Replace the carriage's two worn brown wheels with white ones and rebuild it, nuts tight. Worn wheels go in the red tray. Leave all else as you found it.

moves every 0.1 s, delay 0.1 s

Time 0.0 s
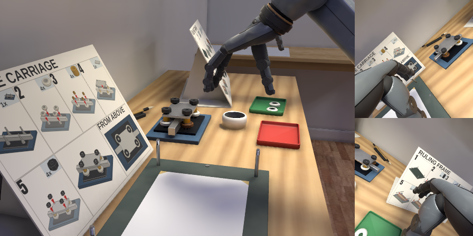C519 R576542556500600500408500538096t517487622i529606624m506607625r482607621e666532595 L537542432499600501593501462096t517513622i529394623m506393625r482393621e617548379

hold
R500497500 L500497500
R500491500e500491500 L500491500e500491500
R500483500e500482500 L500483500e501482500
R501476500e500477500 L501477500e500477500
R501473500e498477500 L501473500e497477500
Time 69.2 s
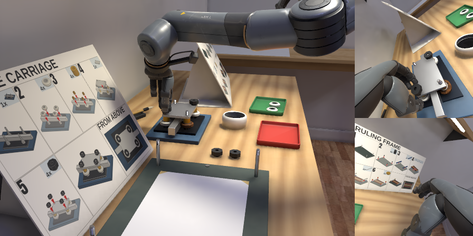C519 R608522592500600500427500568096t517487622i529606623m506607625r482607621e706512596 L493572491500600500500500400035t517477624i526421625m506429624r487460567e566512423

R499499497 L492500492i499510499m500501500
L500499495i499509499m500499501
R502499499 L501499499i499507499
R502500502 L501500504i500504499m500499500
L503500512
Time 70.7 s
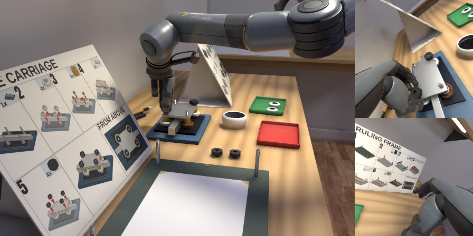C519 R608522591500600500427500568096t517487622i529606623m506607625r482607621e705512596 L497572494499600500501500400031t517477624i526429624m506429624r487460567e568513421

L500499501
L500499502
hold
hold
hold
L502500494
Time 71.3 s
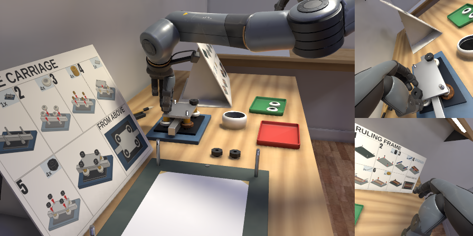C519 R608522591500600500427500568096t517487622i529606623m506607625r482607621e705512596 L497572495499600500501500400031t517477624i526429624m506429624r487460567e567513421

L500501488
L488500487
L477500490
L483501512i499507499
R498500499 L498501532i499510499
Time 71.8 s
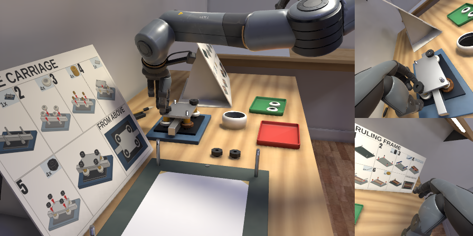C519 R608522592500600500427500568096t517487622i529606623m506607625r482607621e706512596 L492572492499600500501500400034t517477624i526424625m506429624r487460567e565513426

L512500522i500504500
L521498503i500500501
L526499502i500498500e508499478
L526499506t506495500
R503500501 L522499489t507491499
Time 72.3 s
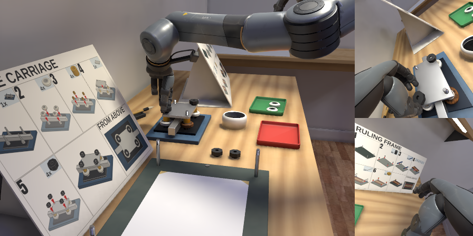C519 R607522591500600500427500568096t517487622i529606623m506607625r482607621e705512596 L500572498499600499501500400039t513485624i526430625m506429624r487460567e568513420

L513500470t504490499
L494500477t501497499
R499499498 L476500494t499500500
L465500495t498502500
R497501501 L466501494m500507498
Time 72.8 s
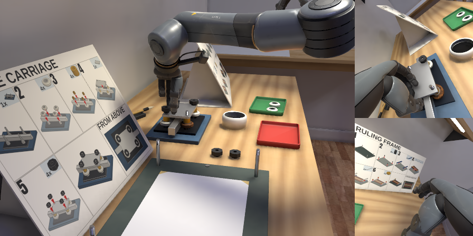C519 R609522591500600500427500568096t517487622i529606623m506607625r482607621e706512596 L500571492499600501500501400033t518475623i526429624m506423626r487460567e569512417

R498500499 L481501512i500505500m500505499
R499499497 L499500530i499508499m500501500
L513499522
L520499504i500501500
R502500501 L525500503i500499500
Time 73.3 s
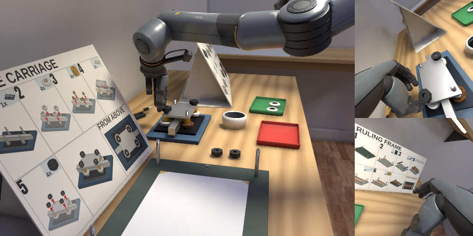C519 R607522591500600500427500568096t517487622i529606623m506607625r482607621e705512596 L494572499499600500501500400032t514479623i526430624m506430624r487460567e565513427

L525500508t506495500
R502500501 L515499499t507491500
R502501503 L501499487t505489499
L490501487t501496500
R499499499 L485501493t499500500
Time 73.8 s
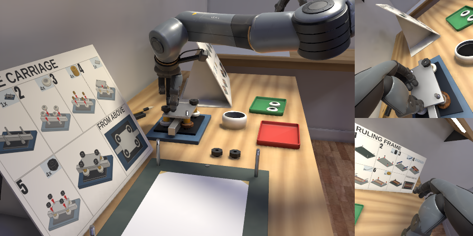C519 R608522592500600500427500568096t517487622i529606623m506607625r482607621e706512596 L501572496499600500501500400029t519476623i526429624m506430624r487460567e569513419

R498499498 L490500496
hold
Lt499501500
hold
L500500500
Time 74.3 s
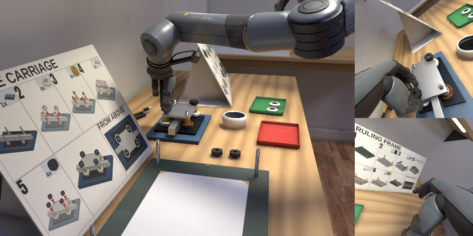C519 R608522591500600500427500568096t517487622i529606623m506607625r482607621e705512596 L498572495499600500501500400031t517477623i526429624m506430624r487460567e568513421

hold
L499501500
L499501500
hold
hold
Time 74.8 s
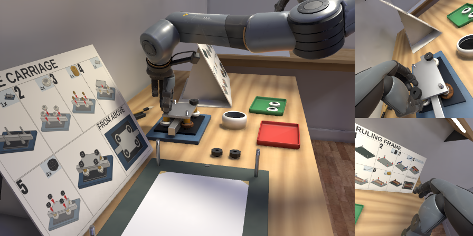C519 R608522591500600500427500568096t517487622i529606623m506607625r482607621e705512596 L497572495499600500501500400031t517477623i526429624m506430624r487460567e568513421

L499500499500514500500
L499499499500529500500
L499499501500534499500
L500500501499534499500
L500499500499535500500
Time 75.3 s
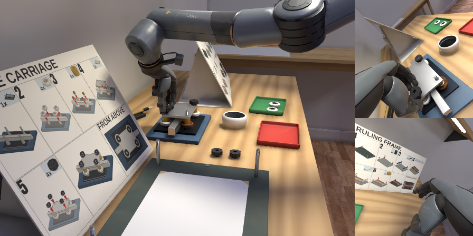C519 R608522591500600500427500568096t517487622i529606623m506607625r482607621e705512596 L497572494500600501462500408031t517477623i526429624m506430624r487460567e563512432

L501498500500532500500
L501498500500520500500
L500499500499507500500
hold
hold
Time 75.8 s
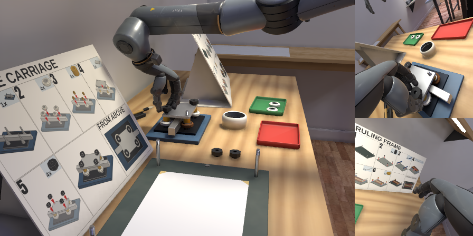C519 R608522591500600500427500568096t517487622i529606623m506607625r482607621e705512596 L497572495499600501430500428031t517477623i526429624m506430624r487460567e558505452

hold
hold
L501500501
hold
L501499500
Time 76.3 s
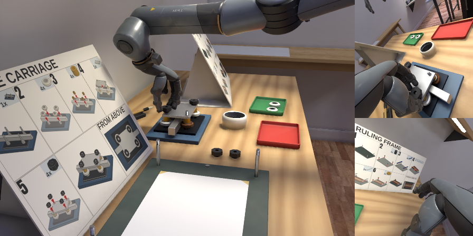C519 R608522591500600500427500568096t517487622i529606623m506607625r482607621e705512596 L497572495499600501430500428031t517477623i526429624m506430624r487460567e558505452

hold
hold
hold
L500499499t500496500i500504500m500504500
L501498499
L501499499500498500500t500496500i500504500m500505500
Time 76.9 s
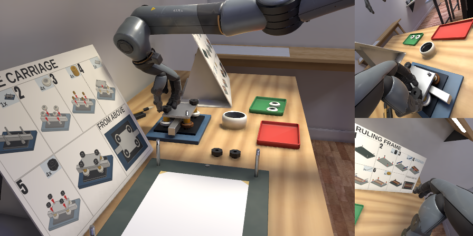C519 R608522591500600500427500568096t517487622i529606623m506607625r482607621e705512596 L497572495499600501430500428027t517475623i526431624m506432624r487460567e558506451

L500500499500496500500t500499500m500501500
L500500500500491500500t500496499m500501499r500500499
L500500500500483500500t501489497i500504499m500504498r500500497
L501501500500471500500t501488497m500505498e511511454
L501501500501460501500i500505498m500505498r500500497
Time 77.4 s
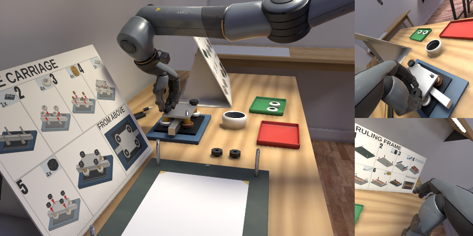C519 R608522591500600500427500568096t517487622i529606623m506607625r482607621e705512596 L497572495499600500447499415021t516472623i525434624m506434624r487460565e560509443

L501500500501456501500t502488497i500505499m500506498r500500497
L501500500501455500500t502486496i500506498m500507497r500500497
L501500500501456500500r500500497
L501500501501457501500t502485496i499508498m500509497r500500497
L502501502500457501500e518510480
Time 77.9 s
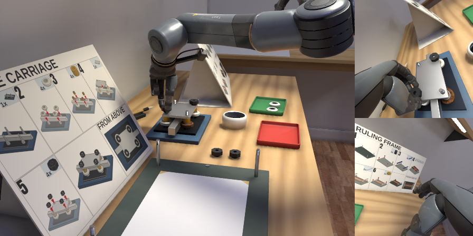C519 R608522591500600500427500568096t517487622i529606623m506607625r482607621e705512596 L498572494500600499534499406020t516471623i525434624m506434624r487460560e571512413

L502500502500456501500t503485496r500499498
L501500502501455501500e516526501
L501500503500455501500
L501499503500455501500r500499499
L501499503499455502500
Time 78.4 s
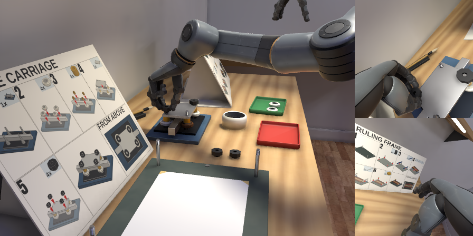C519 R607522591500600500427500568096t517487622i529606623m506607625r482607621e705512596 L498571494501600500590499456020t516471623i525435624m506434624r487459558e577521413

L501497503499455501500
L501496502499457501500
R501500501 L501497502499472501500
hold
L501500500499498500500t501488497i500506499m500507498r500499499
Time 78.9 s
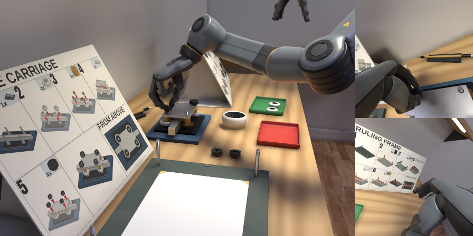C519 R608522591500600500427500568096t517487622i529606623m506607625r482607621e705512596 L498570495500600500598500521012t517466622i525437624m506436623r487458557e578532428

hold
Lm500508498
L500496501t501492497i500505499m500506498
L502492500499502500500t500495498i500503499m500505499
L512490494500514499500t500499500i500501500m500502500
